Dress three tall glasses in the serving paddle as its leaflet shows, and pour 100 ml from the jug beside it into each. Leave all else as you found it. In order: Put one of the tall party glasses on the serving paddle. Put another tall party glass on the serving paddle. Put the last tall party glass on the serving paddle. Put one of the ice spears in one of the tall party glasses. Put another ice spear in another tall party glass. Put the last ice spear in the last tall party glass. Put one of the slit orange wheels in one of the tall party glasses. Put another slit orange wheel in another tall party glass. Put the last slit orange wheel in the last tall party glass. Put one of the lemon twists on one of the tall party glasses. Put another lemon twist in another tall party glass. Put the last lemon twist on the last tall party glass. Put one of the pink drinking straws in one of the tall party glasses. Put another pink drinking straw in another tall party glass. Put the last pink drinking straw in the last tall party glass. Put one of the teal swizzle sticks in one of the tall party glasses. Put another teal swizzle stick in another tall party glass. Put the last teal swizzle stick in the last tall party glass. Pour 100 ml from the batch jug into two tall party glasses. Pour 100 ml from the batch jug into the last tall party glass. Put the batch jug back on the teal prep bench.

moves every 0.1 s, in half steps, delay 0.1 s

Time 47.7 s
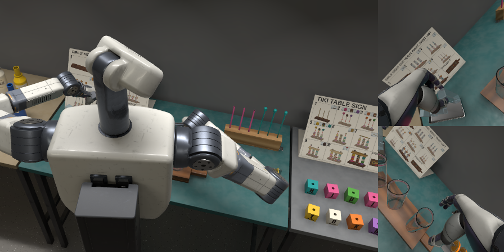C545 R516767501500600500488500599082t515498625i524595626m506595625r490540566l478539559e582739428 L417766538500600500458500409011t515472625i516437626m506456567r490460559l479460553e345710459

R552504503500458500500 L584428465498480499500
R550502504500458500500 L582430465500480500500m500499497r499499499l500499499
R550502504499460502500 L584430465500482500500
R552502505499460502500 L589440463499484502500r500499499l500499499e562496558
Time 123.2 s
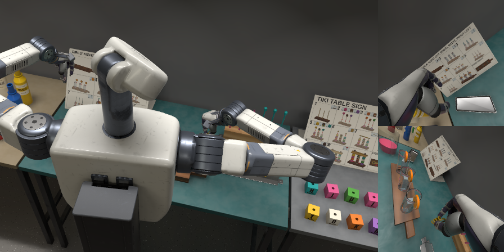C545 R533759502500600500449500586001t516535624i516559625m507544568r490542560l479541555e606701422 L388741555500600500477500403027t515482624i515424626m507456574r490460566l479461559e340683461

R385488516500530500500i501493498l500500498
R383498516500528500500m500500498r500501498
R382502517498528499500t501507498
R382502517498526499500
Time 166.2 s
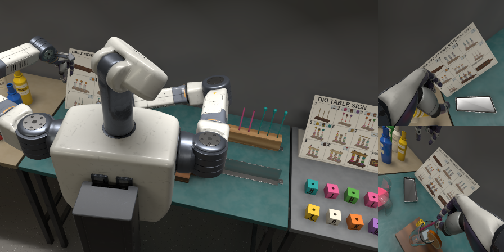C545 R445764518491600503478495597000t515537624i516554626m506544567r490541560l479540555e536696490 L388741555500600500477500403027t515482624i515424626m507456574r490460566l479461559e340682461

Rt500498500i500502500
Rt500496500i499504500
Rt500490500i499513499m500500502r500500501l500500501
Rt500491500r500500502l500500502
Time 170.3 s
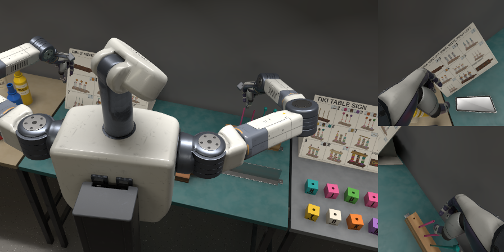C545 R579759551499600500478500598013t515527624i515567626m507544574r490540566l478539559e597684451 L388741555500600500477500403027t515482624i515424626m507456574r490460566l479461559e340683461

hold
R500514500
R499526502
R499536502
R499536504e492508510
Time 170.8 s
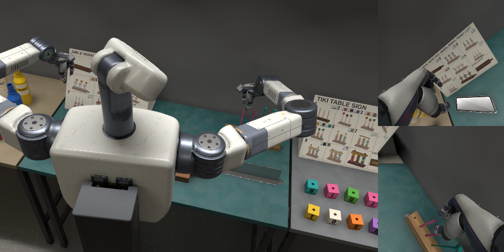C545 R579762551499600500478500598013t515527624i515567626m507544574r490540566l478539559e597685452 L388741555500600500477500403027t515482624i515424626m507456574r490460566l479461559e340683461

R499536502
R499526502
R500516500
hold
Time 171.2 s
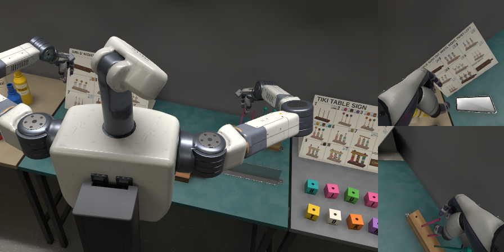C545 R579768551499600500478500598013t515527624i515567626m507544574r490540566l478539559e595687454 L388741555500600500477500403027t515482624i515424626m507456574r490460566l479461559e340682461

R500500500
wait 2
Rt500504500i501494500
hold
Rt500504500i501493500
Rt500504500i501494500
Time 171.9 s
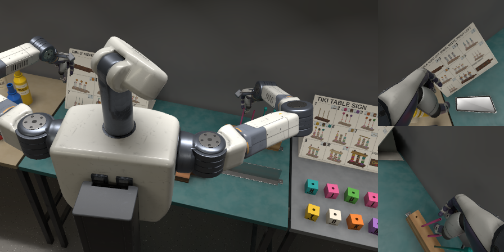C545 R579768552499600500478500598008t515530624i516563626m507544574r490540566l478539559e595687454 L388741555500600500477500403027t515482624i515424626m507456574r490460566l479461559e340682461

Ri501494500
Rt500504500i501494500
Rt500504500i500494499
Rt500504500i500495499
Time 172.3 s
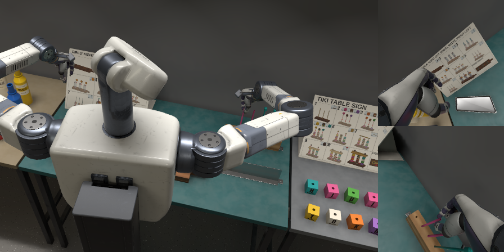C545 R579768551499600500478500598002t515533624i517556626m507544574r490540566l478539559e595687454 L388741555500600500477500403027t515482624i515424626m507456574r490460566l479461559e340682461

Rt500501500i500497499
Rt500505498i501494498m500500499r500500499l501500499
Rt500507497i501492497m500500497r500500497l501500497
Rt500508498i501492498
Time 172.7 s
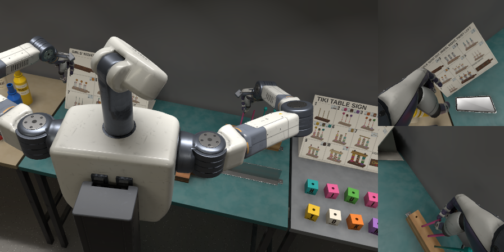C545 R579768551499600500478500598000t515535625i516553626m507544574r490540566l479539559e595687454 L388741555500600500477500403027t515482624i515424626m507456574r490460566l479461559e340682461

R500488500m500500497r500500497
R500466500t501507498m500500497r500500497l500500498
R500438500m500500497l500500498
R500418500m500500497r500500497l500501498
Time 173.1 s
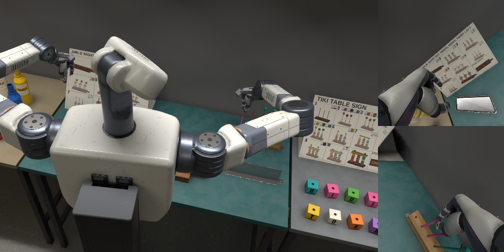C545 R579766552499600500478500598000t515535624i516552626m507544570r491540562l479539556e596686453 L388741555500600500477500403027t515482624i515424626m507456574r490460566l479461559e340682461

R498408499
R491406496m500500497r499501498l500501498e508458484
R467418490
R432440481502500501500
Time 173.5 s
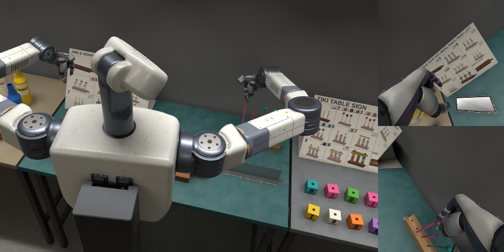C545 R578748551499600500478499598000t515535624i517552626m507544566r490540559l479540554e598679450 L388741555500600500477500403027t515482624i515424626m507456574r490460566l479461559e340682461

R406462473503500503500m500501499r500501499l500501499
R394474468
R391476467503500503500e497480501
R390478469503498503500e491480512
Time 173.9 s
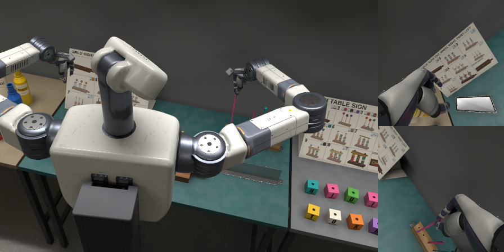C545 R562738547498600502478497598000t515535624i517552626m507545564r490541558l478541552e599674447 L388741555500600500477500403027t515482624i515424626m507456574r490460566l479461559e340682461

R392478470502500505500r500501499e491482514
R392480468502500505500e485486522
R391478467
R392478468503500503500
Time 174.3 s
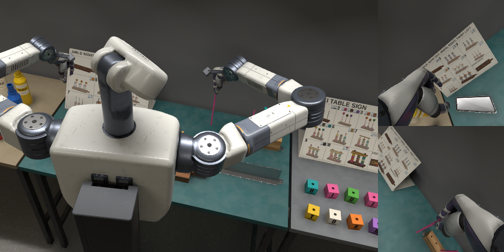C545 R539734540496600505478495597000t515535624i517552626m507545564r490542557l478541552e597671450 L388741555500600500477500403027t515482624i515424626m507456574r490460566l479461559e340682461

R388478468503500503500
R390480469503500503500e466486545
R390478469503500503500e457482550
R392478470503500503500e453478551
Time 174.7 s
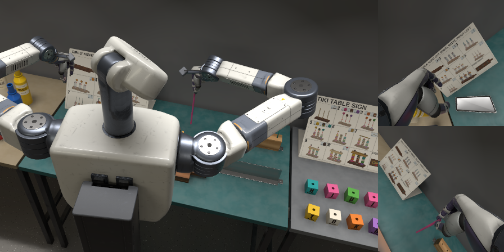C545 R520730534494600507478492597000t515535624i517552626m507545564r490542557l478541552e592668458 L388741555500600500477500403027t515482624i515424626m507456574r490460566l479461559e340682461

R391478467
R392478468503500503500
R403482463
R423488460501500503500
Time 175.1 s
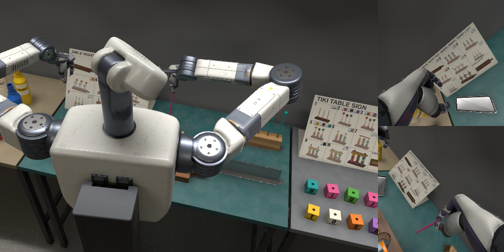C545 R495725527492599509479490597000t515535624i517552626m507545564r490542557l478541552e581665468 L388741555500600500477500403027t515482624i515424626m507456574r490460566l479461559e340683461

R447494452501500503500e468486522
R467500445
R481502444
R488504448
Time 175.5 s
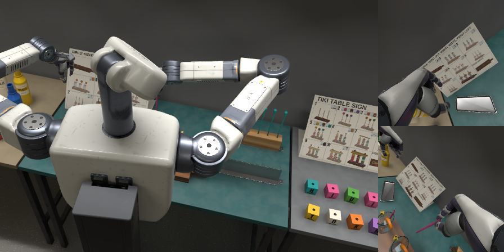C545 R483724518490599510479488597000t515535624i517552626m507545564r490542557l478541552e574662474 L388741555500600500477500403027t515482624i515424626m507456574r490460566l479461559e340682461

R492504459
R494502470
R496500483
R498500493
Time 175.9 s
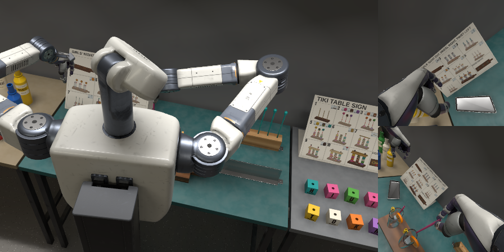C545 R481724509490599510479488597000t515535624i517552626m507545564r490542557l478541552e573663475 L388741555500600500477500403027t515482624i515424626m507456574r490460566l479461559e340682461

hold
hold
hold
hold
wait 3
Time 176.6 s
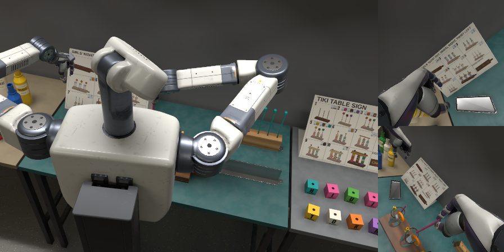C545 R481724508490599510479488597000t515535624i517552626m507545564r490542557l478541552e573663475 L388741555500600500477500403027t515482624i515424626m507456574r490460566l479461559e340682461

hold
R498506499500500504500
R496514500500498506500
R497524501
R499532502499500504500
R500538504e498522506
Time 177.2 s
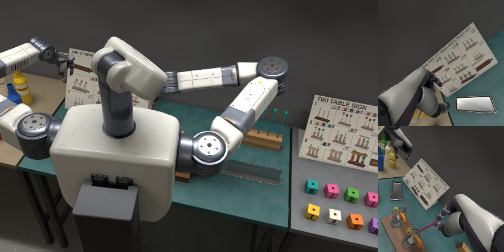C545 R480726508488599510478488597000t515535624i517552626m507545564r490542557l478541552e574665475 L388741555500600500477500403027t515482624i515424626m507456574r490460566l479461559e340682461

R501544509e495522507
R499550508
R499558504
R499566502
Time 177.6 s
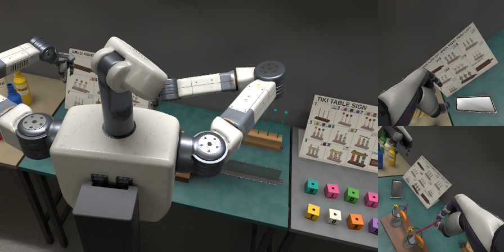C545 R480735510486599509479488597000t515535624i517552626m507545564r490542557l478541552e573670476 L388741555500600500477500403027t515482624i515424626m507456574r490460566l479461559e340682461

R502576501e490550509
R500580500e492550510
R500578500e492552505
R500570500e492548503
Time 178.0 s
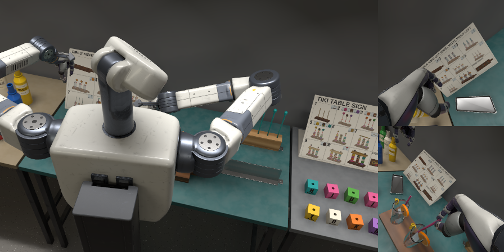C545 R480750510487599509479488597000t515535624i517552626m507545564r490542557l478541552e572680478 L388741555500600500477500403027t515482624i515424626m507456574r490460566l479461559e340682461

R500558500e493542502
R501546498e493530502
R500530500
R500514500t502508498i501494498
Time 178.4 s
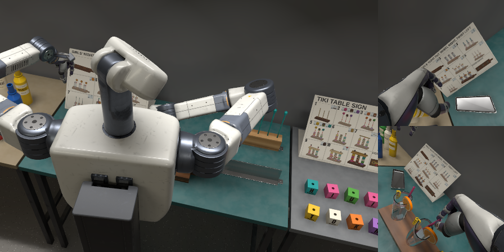C545 R480761510487599509479488597000t515535624i517552626m507545564r490542557l478541552e570689479 L388741555500600500477500403027t515482624i515424626m507456574r490460566l479461559e340682461

hold
hold
Rt500504499i500498499
Rt500501500i500501500
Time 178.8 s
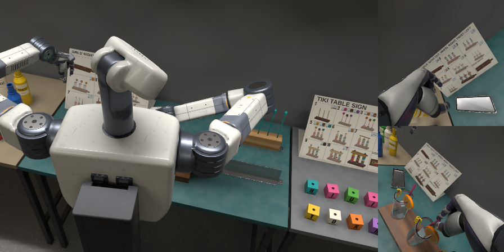C545 R480764510486599509479488597000t515534624i517551625m507545564r490542557l478541552e570690479 L388741555500600500477500403027t515482624i515424626m507456574r490460566l479461559e340682461

Rt500498500i500503501
Rt500497500i499505501
Rt500491499i498518501m500499502r500500502l500500502
Rt500490499i498516499m500499505l501498503
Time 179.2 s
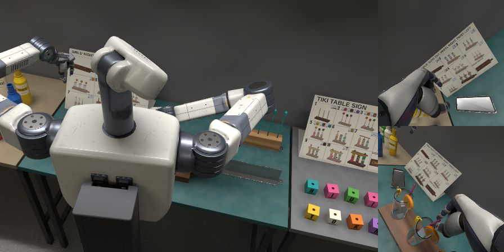C545 R480764510486599509479488597002t515532625i517553626m507545564r490542557l478541552e570690479 L388741555500600500477500403027t515482624i515424626m507456574r490460566l479461559e340682461

Rt500495500i499511499m500499507r500498506l501498503
Rt500502500i500503499m500498504r500499504l500499502
Rm500499503r500500504l500500502
Rm500500502r500500502l500500502
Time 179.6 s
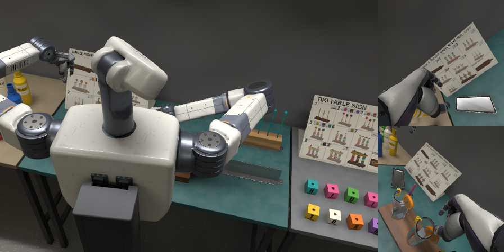C545 R480764510486599509479488597016t515525624i515567626m507543571r490540562l479539555e570690479 L388741555500600500477500403027t515482624i515424626m507456574r490460566l479461559e340682461

R500488500t500501500r500500502
R502466501m499501502r500500502l500500502
R522452509501500498500r500500502
R554458521499500497500l500500502
